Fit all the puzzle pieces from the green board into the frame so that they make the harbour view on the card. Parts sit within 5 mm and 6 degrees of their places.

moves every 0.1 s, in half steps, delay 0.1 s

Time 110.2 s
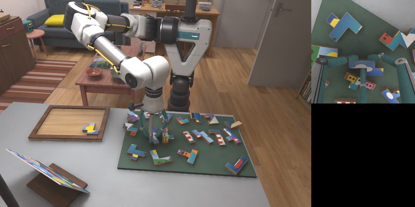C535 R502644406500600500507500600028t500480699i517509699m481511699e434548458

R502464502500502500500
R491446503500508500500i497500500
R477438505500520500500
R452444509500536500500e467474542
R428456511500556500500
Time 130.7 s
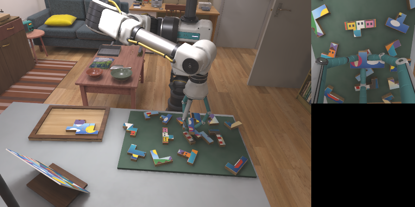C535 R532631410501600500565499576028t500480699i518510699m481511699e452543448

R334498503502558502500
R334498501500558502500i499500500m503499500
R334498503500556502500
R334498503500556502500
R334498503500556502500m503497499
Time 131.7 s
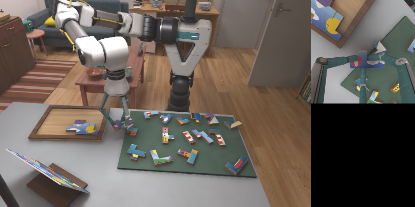C535 R468631410501600500599499511028t500480699i518510699m481511700e416546480

R334502503500556502500e457524572
R334502501500556502500
R338504502500554502500
R346506503500552502500
R366510502500546502500
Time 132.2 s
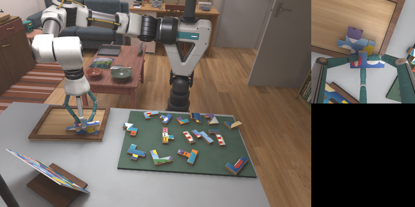C535 R431633410501600500595499470028t500480699i518510699m481511700e406552496

R390516504502538502500
R423524503502528502500
R449532502500518502500
R473526502500510502500
hold
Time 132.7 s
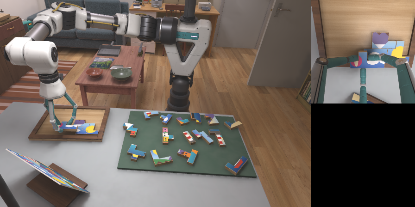C535 R416637410500600500588500452028t500480699i518510699m481511700e404556499

R498502502
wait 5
R504496501
hold
hold
R502500502
R500506502
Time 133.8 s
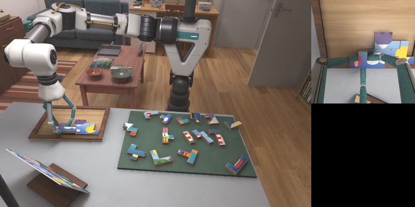C535 R415638410500600500587500451028t500480699i518510699m481511700e404556499

R500510502500502500500
R500510502
R501506504
R503502507500500498500e495514505
R499502508500500490500
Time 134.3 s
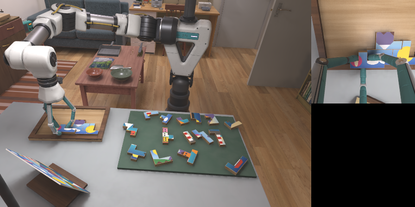C535 R414640411500600500587500451028t500480699i518510699m481511700e404557499

R495502505499500480500
R491502503500500474500
R493502503500500476500i499501500m502498499
R498500502500500484500t500501500i499500500m501499500
Rt500499500i501500500m499500500
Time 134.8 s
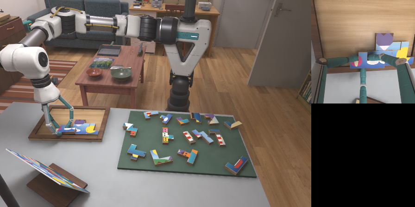C535 R414641411513599501586489451028t500480699i518510699m481511700e403561500

Rt500498500i501501500m499501500
Rt500497500i502501500m498501500
Rt500497500i503502500
hold
hold
Rt500499500
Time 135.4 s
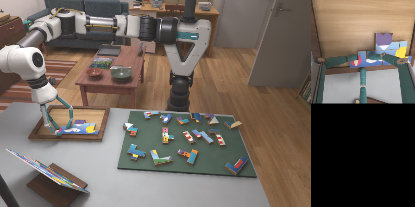C535 R414641411515599501586487451036t500476699i521512699m479512700e403562500

R508498501
R512498502
hold
hold
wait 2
R504482503t500498500i502501500m498501499
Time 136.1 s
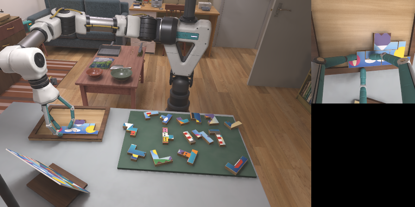C535 R415642411515599501586487451036t500475699i521512699m479512700e403562500

R506468503
R518458503499498504500i501501500m499501500
R534458503499494508500
R563464501498488512500
R591474500498482514500
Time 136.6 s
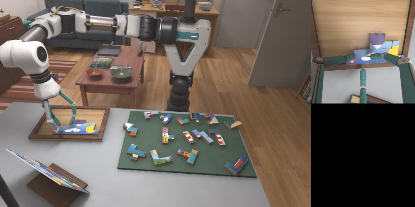C535 R418636411513599500587489452040t500473699i523513699m477513699e403560501

R625482501498476514500
R652488501498470514500e520472459
R668492501498468514500e529470442
R676494502498466514500e536464433
R678494502499464510500e544470422
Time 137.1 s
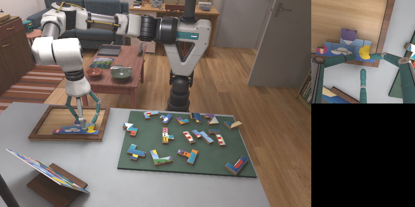C535 R446633411502600500596498471040t500473699i523513699m477513700e408553491

R676496502499464504500e548472420
R674496502500464500500
R674498502500464498500
R673498504500466498500
R676500502500464498500e578484409
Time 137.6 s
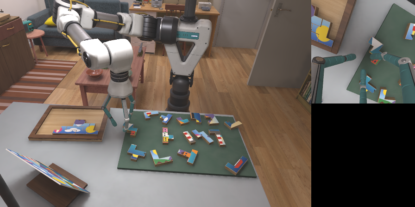C535 R477633411500600500600501493040t500473699i523513699m477513700e417548477

R676498502500464500500e589482408
R674500502500464500500e594484411
R676498502500466498500
R674500502500466498500
R673500504498464498500
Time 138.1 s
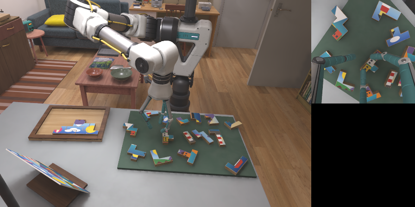C535 R515633410500600500598500519040t500473699i523513699m477513700e440544455

R674502502498464500500
R669504503498466500500
R661506502500468500500
R639510503500472498500
R615514503500476498500e594510468
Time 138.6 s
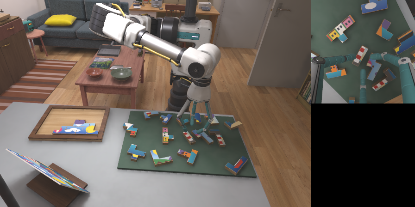C535 R547634410499600500591501541040t500473699i523513699m477513700e466545441

R583520502498484498500e568512478
R554524502498490498500
R530520502498494500500
hold
R506504501
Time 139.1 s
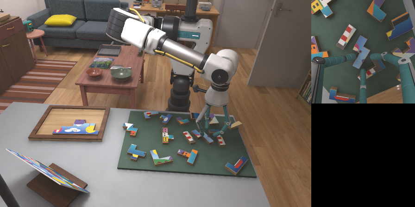C535 R558639410500600500587500548040t500473699i523513699m477513700e476547438

hold
R504498503
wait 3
R502498502
hold
R502500502
hold
hold
R502512502
R502522502
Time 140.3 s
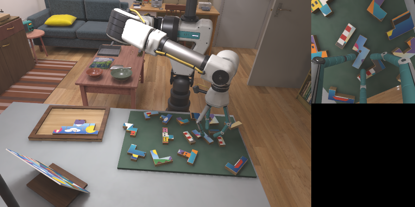C535 R559639411500600500587500549040t500473699i523513699m477513700e476547438

R502528502
R502524500
R502516502
hold
hold
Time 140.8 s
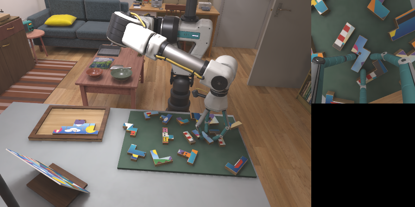C535 R558644411500600500587500549040t500473699i523513699m477513700e476550438

Rt500502500i498499500m502498500
Rt500504500i496498500m504497500
R502498500t500504500i496498500m504497500
Rt500504500i496498500m504498500
Rt500501500
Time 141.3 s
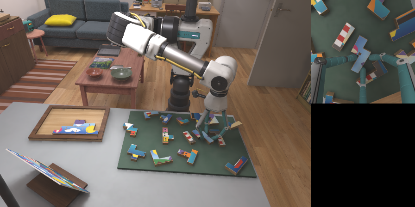C535 R558644411500600500587500549031t500477699i519511699m481511700e476550437

Rt500501499i498499499m503499499
Rt500502499i498498499m503498499
hold
hold
R502482502
R500466502500498500500
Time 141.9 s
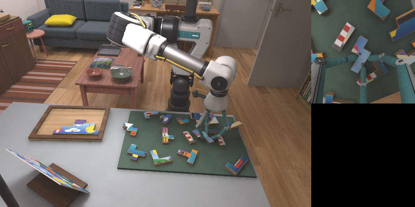C535 R558644411500600500587500549027t500478699i517510699m484510699e476550437

R490448502500496500500
R473440504500492500500
R445444506500488500500
R414456509500482500500
R379472512500474500500
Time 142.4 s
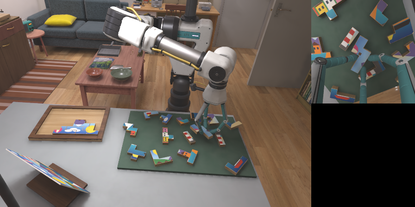C535 R553634411500600500585500553027t500478699i517510699m484510699e468545441

R354480515500468500500
R338488514502466500500
R330492517502464500500
R328496517502464502500
R328496517500464502500e371520594
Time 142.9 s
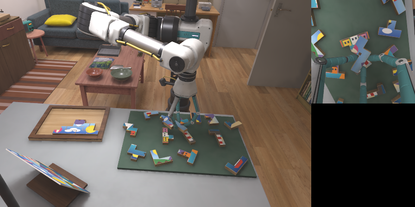C535 R523631413501600500572499570027t500478699i517510699m484510699e440547454

R330496517500464502500e375520603
R330496517500462502500e387524606
R330498517502462502500e397530608
R330498517502462502500e404534611
R330500515500462502500e414532615
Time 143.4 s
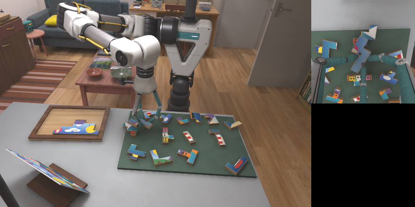C535 R492631416501600500554500584027t500478699i517510699m484510699e421550470

R328500517500464502500e427532612
R328500517500464502500e437532608
R328500517500464502500e446532605
R328502517500462502500
R330502517500462502500
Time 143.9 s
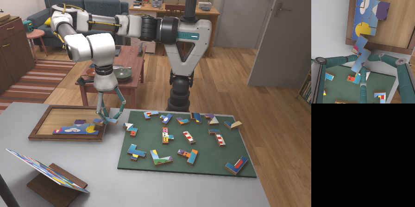C535 R453632419501600500529500596027t500478699i517510699m484510699e405558496

R334504516500464502500
R344508515500466502500
R364512514502470502500
R387516511500474502500
R420524508500482502500
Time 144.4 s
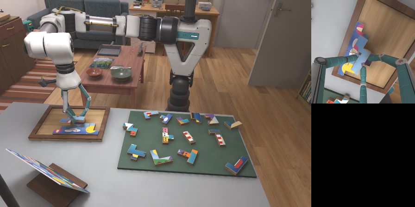C535 R424633421501600500508500600027t500478699i517510699m484510699e401563507

R446530506500488502500
R471524506
hold
Rt500503500m500498500
hold
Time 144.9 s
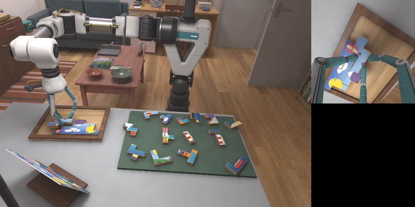C535 R412638422500600500499500600027t500478699i517510699m484510699e400565511

hold
hold
R506502503500498500500
R508506503e500498502
R508510503
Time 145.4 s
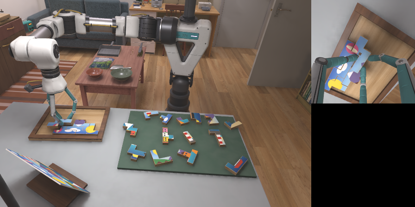C535 R413639422500600500498500600027t500478699i516510699m484510699e400565511

R506510503
R504508501
R504504499498500498500
R500500502494500489500
R495500505489500478500
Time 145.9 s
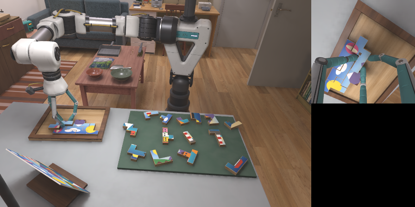C535 R413641422502600500498501600027t500478699i516510699m484510699e400566511

R491500507488500474500
R491500507487500476500t500502500i500498500m501499500
Rt500501500i500499500m501500500
R500498502495500491500t500499500i501500500m499500500
Rt500498500i501501500m498500500
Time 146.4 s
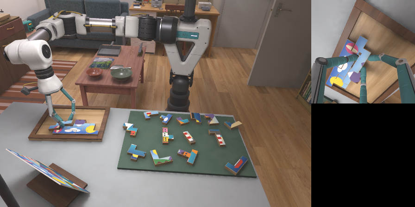C535 R413641422515599493498508600028t500478699i517510699m484510699e399568517

Rt500498500i502501500m497501500
Rt500497500i503502500m497501500
Ri502501500
Rt500499500m498501500
Ri501500500m498501500
R502498500i502500500
R503498496
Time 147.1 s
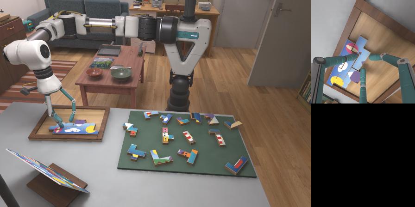C535 R413641422516598493498508600036t500474699i520512699m479512699e399569517

hold
hold
hold
hold
R502484502t500498500i501501500m498501500
R504472501
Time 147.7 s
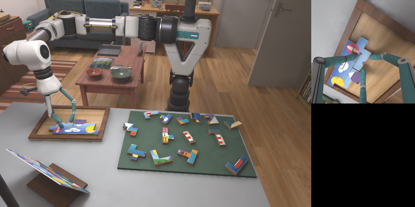C535 R413641422516598493498508600037t500475699i522512699m479512699e399568517

R517460496501502504500
R533460493505506509500
R563466483508512511500
R591474475510520514500e513472443
R621482464510526514500e520468424
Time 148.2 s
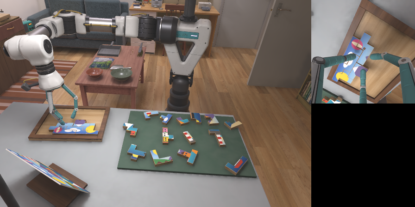C535 R416636421513599494501506600040t500473699i523513699m477513700e399566514

R646486457508532513500e526462405
R663492454508536513500e537462388
R669494451508536513500e551462376
R671496453506538511500e559466375
R671496453503538507500e564470380
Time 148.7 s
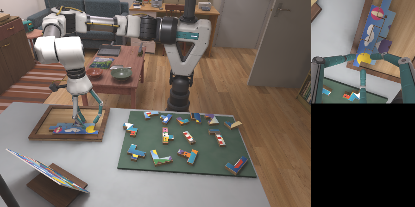C535 R443634412503600499521500598040t500473699i523513699m477513700e405559495

R671498453500538502500e569480389
R669498453500538500500e575482394
R669498452498538498500e585482391
R669498453500538498500
R669498453498536498500
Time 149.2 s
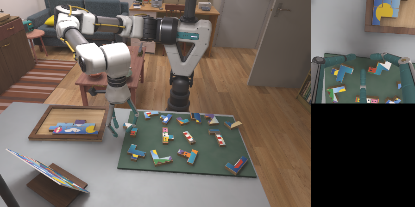C535 R479633401500600500548500588040t500473699i523513699m477513700e424552466

R669500455498536500500
R669502453498536500500
R669502453500538500500
R665504454500536500500
R656504457498534500500e627500434
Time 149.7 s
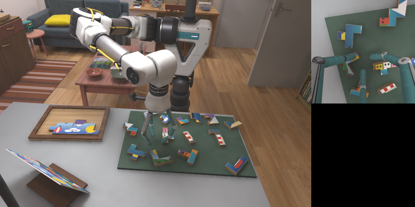C535 R512634391500600501569500573040t500473699i523513699m477513700e449551447

R635508464498530498500
R610512470498524500500
R580520480498518498500
R554526488498512500500
R531520495
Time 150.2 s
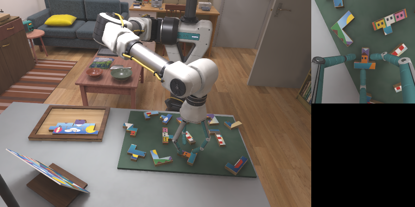C535 R536637384500600501581500559040t500473699i523513699m477513700e467553439

R514510498
hold
hold
hold
R502512500
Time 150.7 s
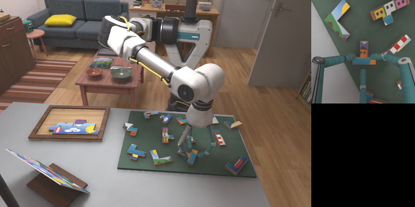C535 R538639384500600500582500558040t500473699i523513699m477513700e469553438

R502522500
R502528500
R504526501
R504516503
hold
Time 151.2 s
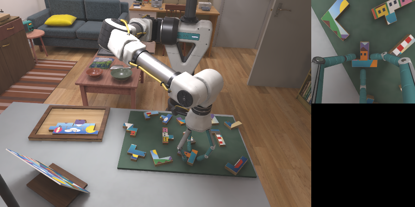C535 R538643384500600500582500558040t500473699i523513699m477513700e469555438

hold
Rt500502500i498499500m503499500
Rt500505500i496498500m504498500
Rm504497500
Rt500505500i496498500m504497500
Rt500502499m503498499
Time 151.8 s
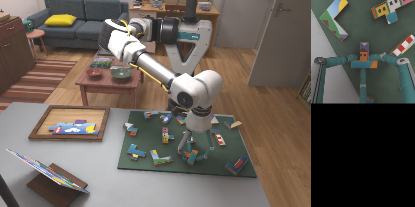C535 R538644384500600500582500558032t500477699i519511699m480511700e469556438

hold
hold
hold
R502482502
R500466502
